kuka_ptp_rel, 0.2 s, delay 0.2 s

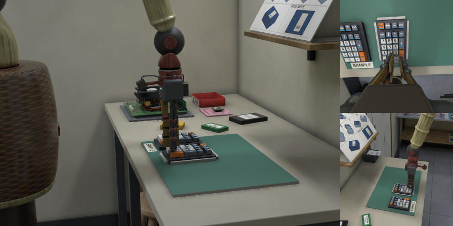R joints 11 27 40 96 1 16 -8, 506 -88 65, 0 0 -100, -5 -100 0, 15. Torso joints 373. Base. Camera 131 -1502 483, 25 94 -23, 96 -26 -3

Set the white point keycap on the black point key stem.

PTP_REL {A1 0.02, A2 0.40, A3 0.23, A4 -0.21, A5 0.01, A6 -0.42, A7 -0.03}
GRIP(13.0)
